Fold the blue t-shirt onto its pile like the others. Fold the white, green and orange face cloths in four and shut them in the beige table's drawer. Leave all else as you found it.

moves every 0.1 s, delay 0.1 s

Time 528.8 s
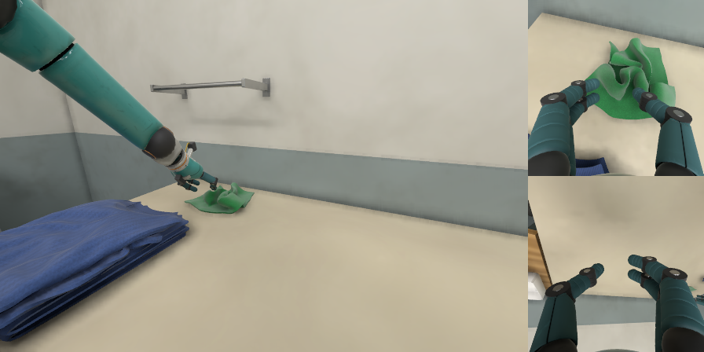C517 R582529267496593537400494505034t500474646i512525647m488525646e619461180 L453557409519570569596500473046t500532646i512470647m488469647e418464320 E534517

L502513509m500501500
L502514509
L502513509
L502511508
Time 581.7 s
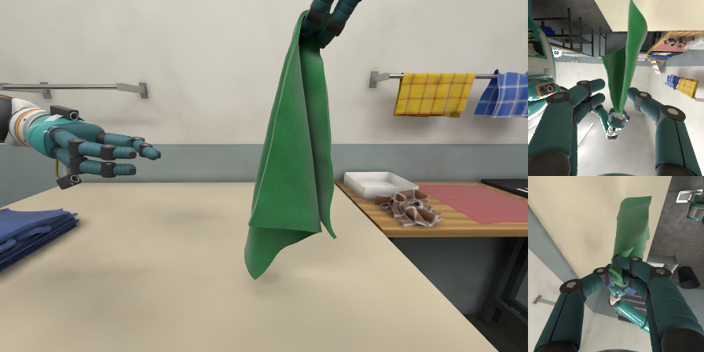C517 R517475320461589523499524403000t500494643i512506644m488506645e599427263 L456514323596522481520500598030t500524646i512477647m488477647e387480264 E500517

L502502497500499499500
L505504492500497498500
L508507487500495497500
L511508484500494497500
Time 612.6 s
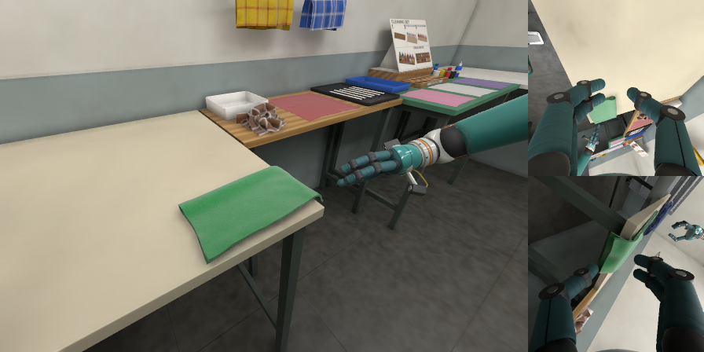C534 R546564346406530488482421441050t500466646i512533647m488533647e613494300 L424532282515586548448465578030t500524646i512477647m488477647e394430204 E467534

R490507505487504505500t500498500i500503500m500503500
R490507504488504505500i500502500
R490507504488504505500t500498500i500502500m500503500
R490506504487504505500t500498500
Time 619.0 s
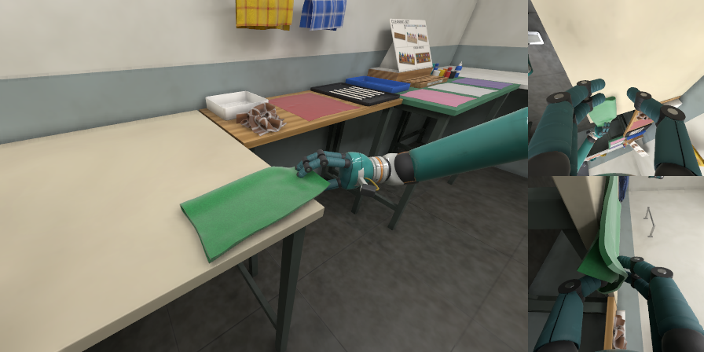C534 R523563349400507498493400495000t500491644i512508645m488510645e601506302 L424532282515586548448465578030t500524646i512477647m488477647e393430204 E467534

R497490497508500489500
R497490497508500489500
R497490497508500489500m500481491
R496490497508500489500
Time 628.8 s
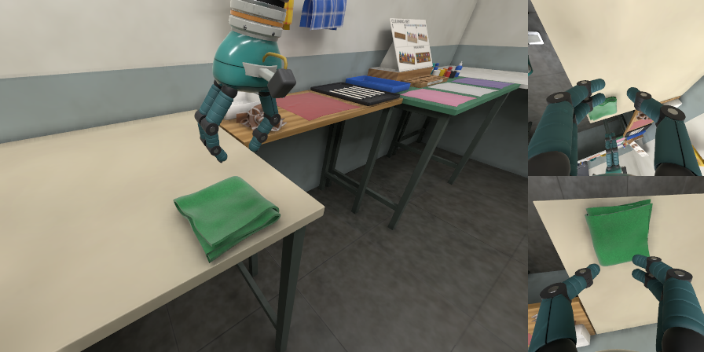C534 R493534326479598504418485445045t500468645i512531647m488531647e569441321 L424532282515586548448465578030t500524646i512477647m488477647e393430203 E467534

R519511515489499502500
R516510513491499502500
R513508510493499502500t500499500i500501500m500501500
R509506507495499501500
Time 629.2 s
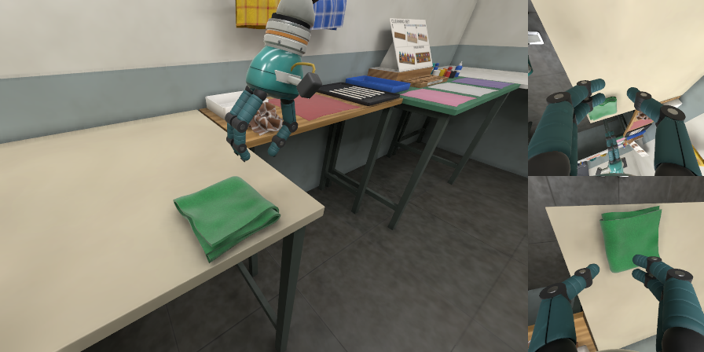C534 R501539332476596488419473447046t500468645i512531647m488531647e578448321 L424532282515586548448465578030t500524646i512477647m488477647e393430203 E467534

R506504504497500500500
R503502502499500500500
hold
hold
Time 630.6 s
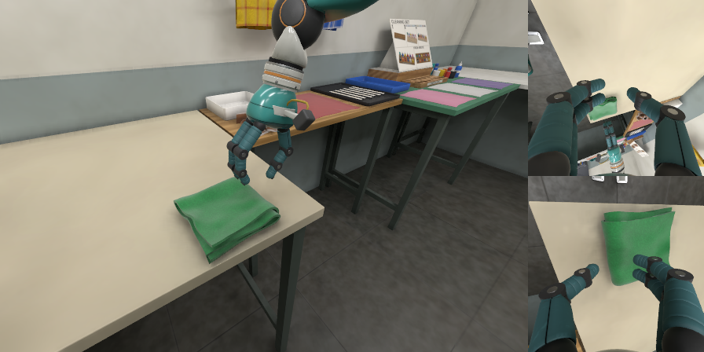C534 R499551331476596483422471445048t500467645i512532647m488532647e574456322 L424532282515586548448465578030t500524646i512477647m488477647e394430204 E467534

R496517498
R497514499
R498511499
R500508500
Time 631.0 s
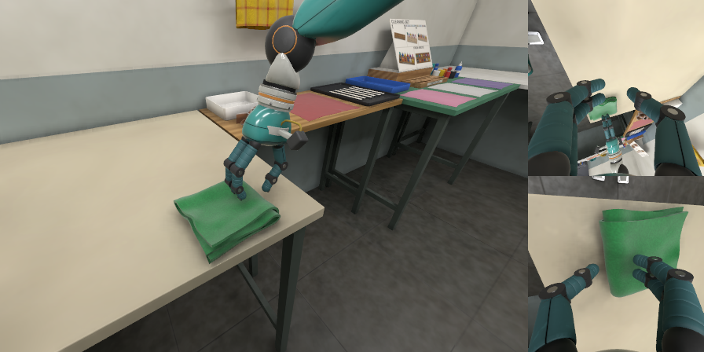C534 R497558330476596482423471444048t500467645i512532647m488532647e571461323 L424532282515586548448465578030t500524646i512477647m488477647e394430204 E467534

R500506500m500499500
R499503499499499502500t500504499i500497499m500496499
R499501499498499504500t500503500i500497500m500496500
R499500500497500504500t500506499i500496499m500495499e504502500
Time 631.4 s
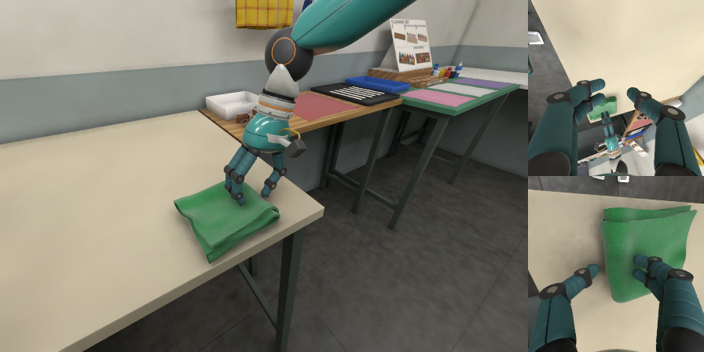C534 R497561330475595482424469443046t500468645i512531647m488531647e570463323 L424532282515586548448465578030t500524646i512477647m488477647e394430204 E467534

R499500499497500504500t500513497i500490498m500490498
R498500499498500504500t500521493i500483495m500483495
R499500499497501504500t500521493i500482496m500483495
R499500499497500503500t500520492i500482495m500482494
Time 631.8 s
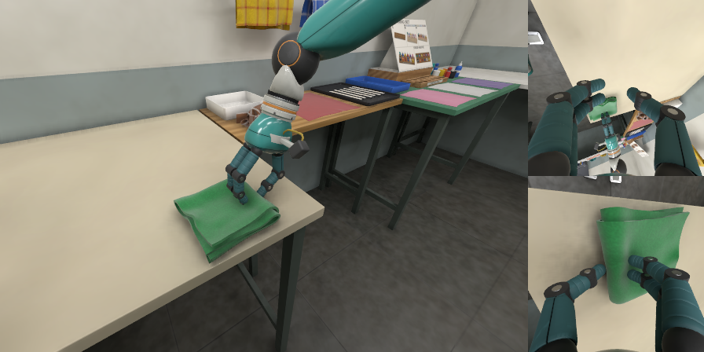C534 R496561329470593478426462444024t500481642i512522644m488521645e572465323 L424532282515586548448465578030t500524646i512477647m488477647e393430204 E467534

R499500500497500504500t500511497i500489498m500488497
R499501499497500504500t500507499i500493499m500490498
R499501499497500504500t500503501i500495500m500494500
R499501499497500504500t500502501i500496500m500495500
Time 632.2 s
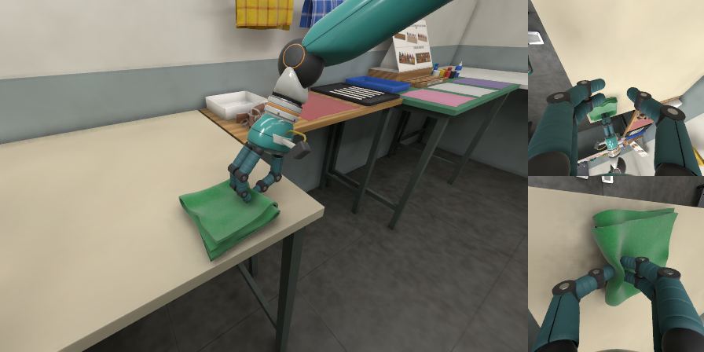C534 R496561329464590474428456447006t500490640i512514644m488513644e575467323 L424532282515586548448465578030t500524646i512477647m488477647e393430204 E467534

R499501499497500504500i500495499
R498502498497500503500
R497502498498500504500t500505499i500493498m500493498
R497503498498500504500t500507498i500491498m500491497
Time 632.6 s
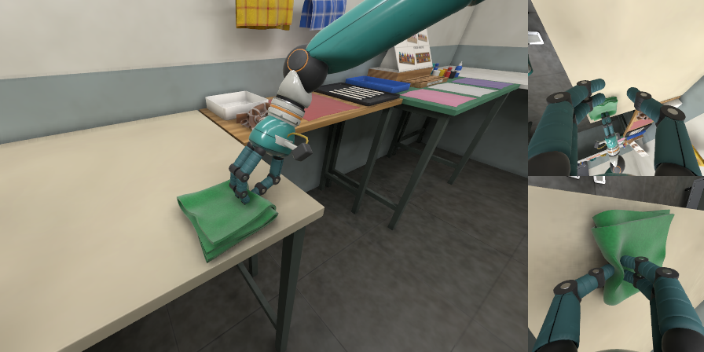C534 R495561328460586470431449449007t500489642i512514645m488513645e577471322 L424532282515586548448465578030t500524646i512477647m488477647e393430204 E467534

R498503499497500503500t500510496i500489496m500489496
R499503498498500502500t500516492i500483493m500483493
R499502498499500502500i500484493m500484493
R499501499t500515493
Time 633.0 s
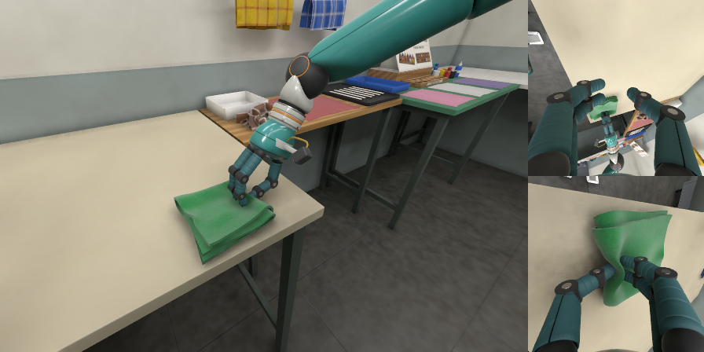C534 R494562328455583467433445450005t500490642i512513646m488512646e578474322 L424532282515586548448465578030t500524646i512477647m488477647e393430204 E467534

Rt500514494i500485494m500485494
Ri500486494m500486494
Rt500516492i500483493m500483493
Rt500520490i500480491m500480491
Rt500520489
Ri500479491m500479490
hold
Rt500520488i500479490
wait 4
R499498499501500498500 L497499497
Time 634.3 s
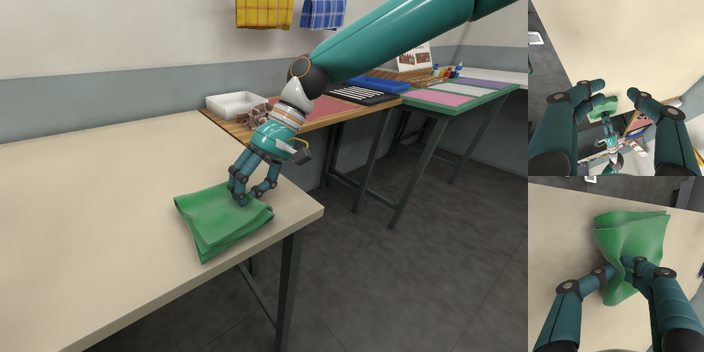C534 R494562328454582466434443451004t500491642i512513646m488512646e578474321 L424532282515586548448465578030t500524646i512477647m488477647e393430204 E467534

R498495498502500497500 L493499492499500501500e496501489
R497490497503500496500 L488499488e492504481
R495486497504500495500 L485498485499499501500e491506477
R494484496505500493500 L483498483499499502500e491507474
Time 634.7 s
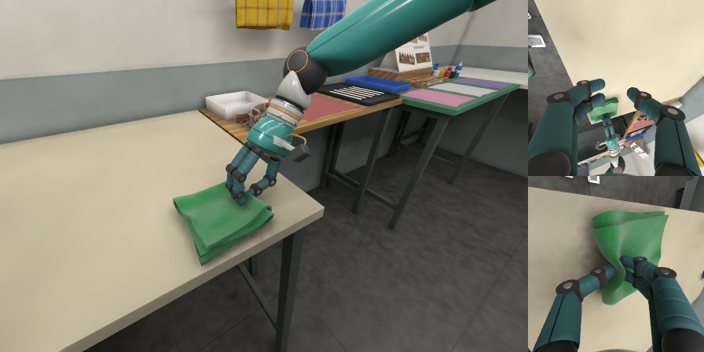C534 R493560327458585469432447449004t500491642i512513646m488512646e577471322 L421532278514587547449465579030t500524646i512477647m488477647e392431199 E467534

R494482495506500492500 L482497483499499502500e492507473
R494482495506500492500 L482498483498499502500e493507474
R494483495505500493500 L482499482
R494481495504500494500e486478500 L482497483499500501500
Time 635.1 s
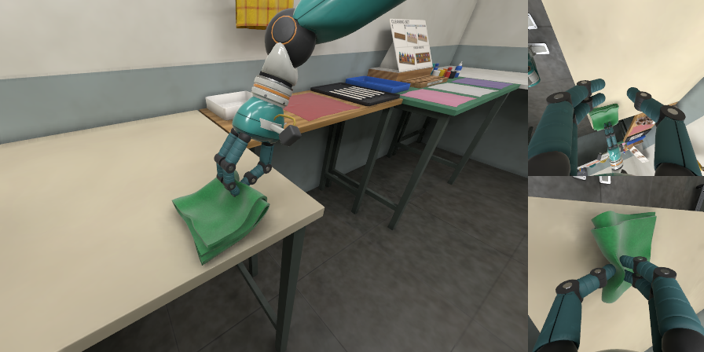C534 R491552325467591476427460445004t500491642i512512646m488512646e572461323 L413531271510588546448466579030t500524646i512477647m488477647e388434188 E467534

R495482495504500493500 L482498482499499502500e497506474
R495483495504500494500t500521488 L482498482499499502500e497508473
R495483495503501495500i500480491 L482498482499499502500e500503477
R497482495503501495500 L483498483499499502500
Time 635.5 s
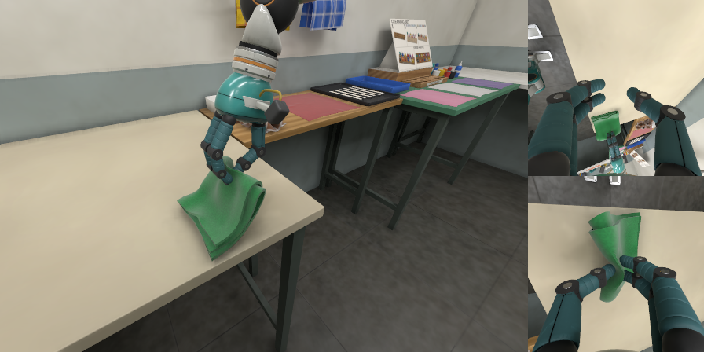C534 R489544323476595483423470443004t500491642i512512645m488511646e567452323 L405529263508589544449465579030t500524646i512477647m488477647e387436176 E467534

R497481496503501496500 L483497483498499502500
R498484494502501496500 L482498482498499502500
R497482494502501496500 L481497483499499502500
R497481495502501497500 L482497483499499502500
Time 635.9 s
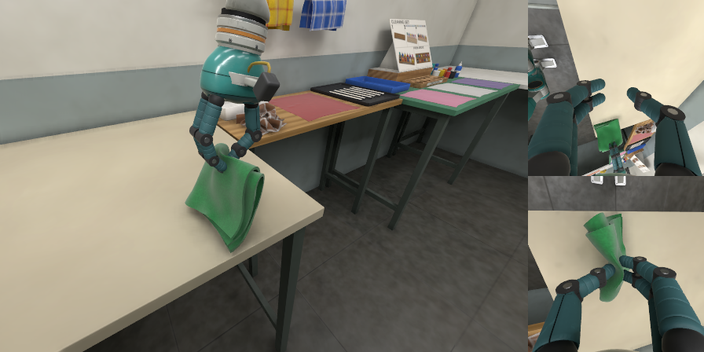C534 R488537321482597487421478444004t500491643i512512645m488511646e564445322 L397529255505590543448466579030t500524646i512477647m488477647e388437167 E467534

R498482495502501497500 L482498483499500502500
R499482495502502496500 L482498483499500502500
R498481494502501497500 L482498483499499502500
R498482494502501497500 L482498482498499502500
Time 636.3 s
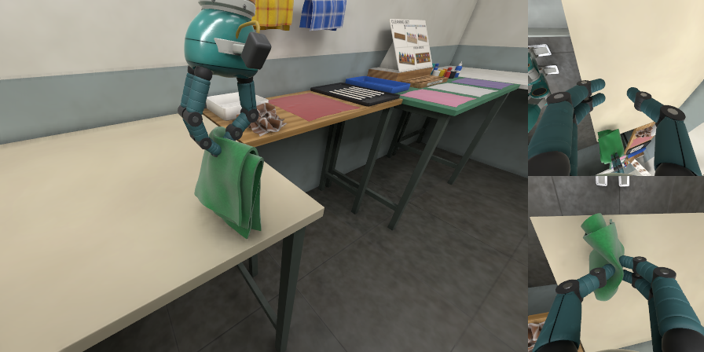C534 R487529319486599491418483445004t500490643i512511645m488511646e562440320 L389527247502591541449465579030t500524646i512477647m488477647e389438158 E467534

R498483495502501497500e495485496 L482497483
R498485495502501497500 L485497486499499501500
R499488496 L488498489
R499490498501500499500 L491498492500500501500
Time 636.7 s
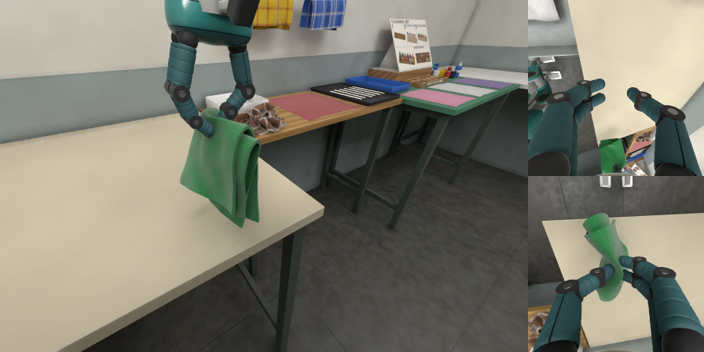C534 R486521317491599494417489445004t500490643i512511645m488511646e560434319 L382526240500592539449466579030t500524646i512477647m488477647e391439150 E467534

R500494499 L494500494
R500497499500500499500 L497500497
hold
hold
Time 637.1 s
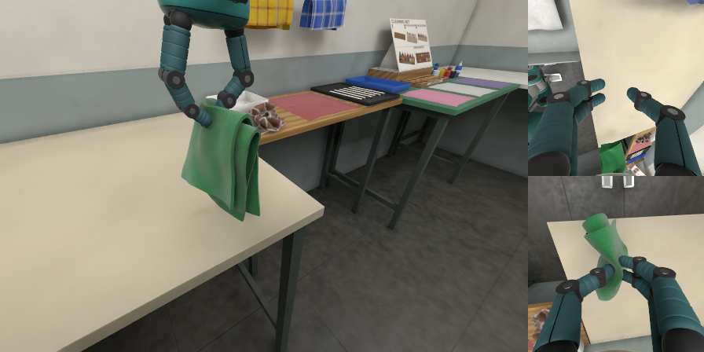C534 R486518316492600495417490445004t500490643i512511645m488511646e560432318 L379526237499592539449466579030t500524646i512477647m488477647e392439148 E467534

hold
hold
hold
hold
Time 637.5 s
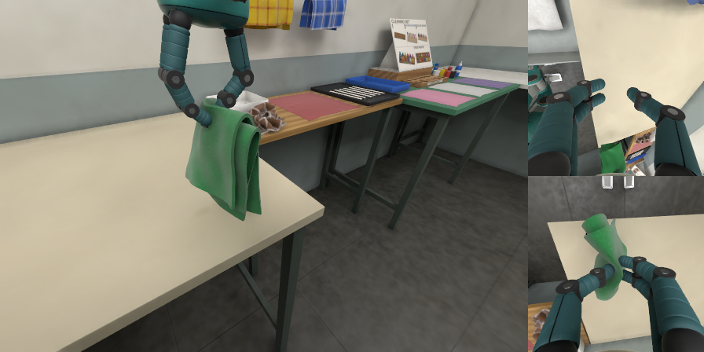C534 R486518316492600494417490445004t500490643i512511645m488511646e560432318 L379526237499592539449466579030t500524646i512477647m488477647e392439148 E467534

hold
hold
hold
hold
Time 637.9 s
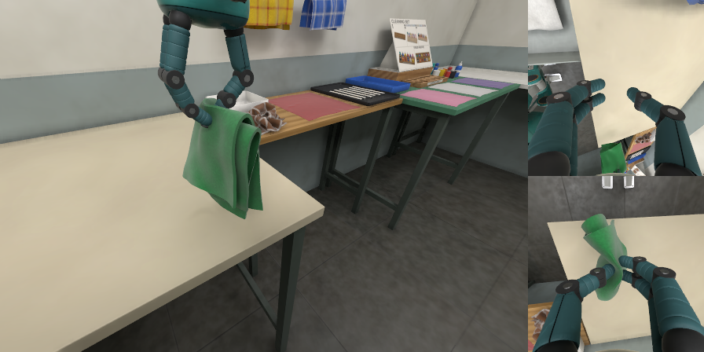C534 R486518316492600494417490445004t500490643i512511645m488511646e560432318 L379526237499592539449466579030t500524646i512477647m488477647e392439148 E467534

hold
hold
hold
hold
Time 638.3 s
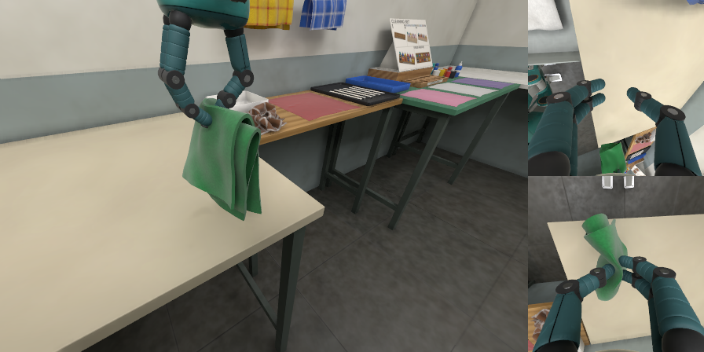C534 R486518316492600494417490445004t500490643i512511645m488511646e560432318 L379526237499592539449466579030t500524646i512477647m488477647e392439148 E467534

hold
hold
hold
hold
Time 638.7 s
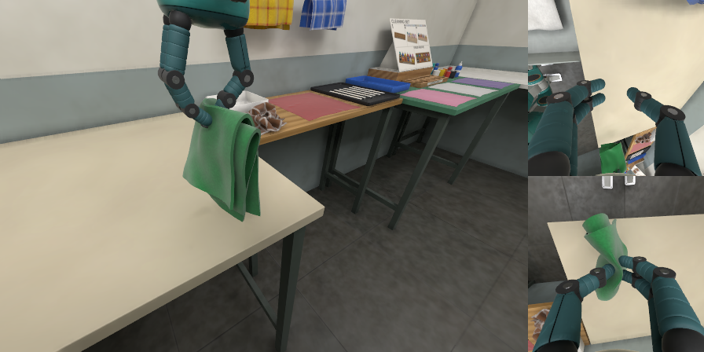C534 R486518316492600494417490445004t500490643i512511645m488511646e560432318 L379526237499592539449466579030t500524646i512477647m488477647e392439148 E467534

B494502500
B483505500
B470509500
B458512500
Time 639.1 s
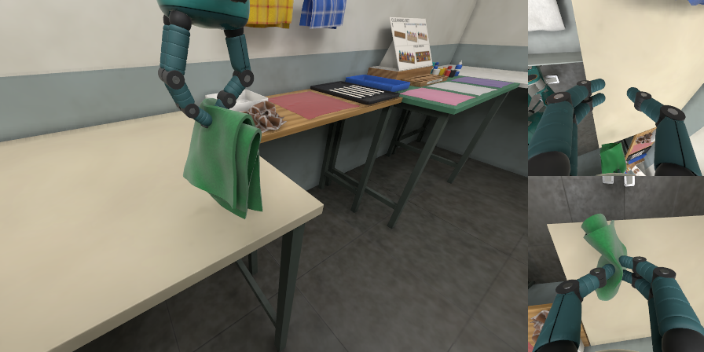C535 R486518316492599494417490445004t500490643i512511645m488511646e560432317 L379526237499592539449466579030t500524646i512477647m488477647e392439147 E467534

B449514500
B444516500
B442517500
B442516500
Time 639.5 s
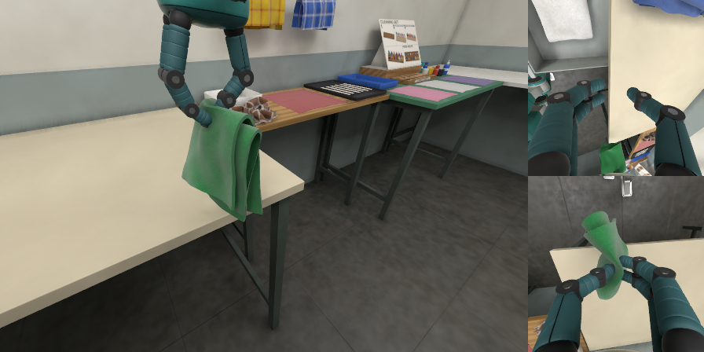C534 R486518316492600494417490445004t500490643i512511645m488511646e560432318 L379526237499592539449466579030t500524646i512477647m488477647e392439148 E467534

B446515500
B453513500
B463511500
B475507500
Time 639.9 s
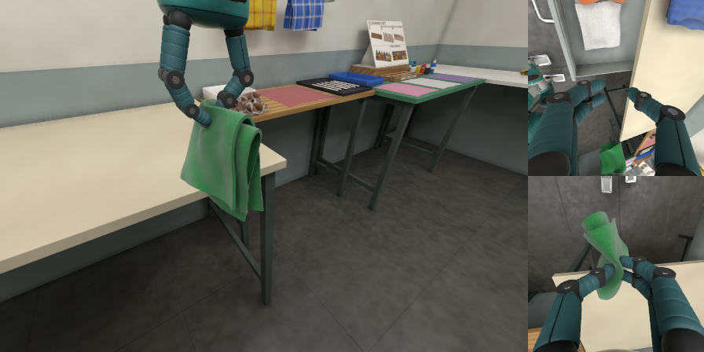C534 R486518316492600495417490445004t500490643i512511645m488511646e559432319 L379525237499592540449465579030t500524646i512477647m488477647e392440148 E467534

B488503500
B497501500
B501503500
B501505500
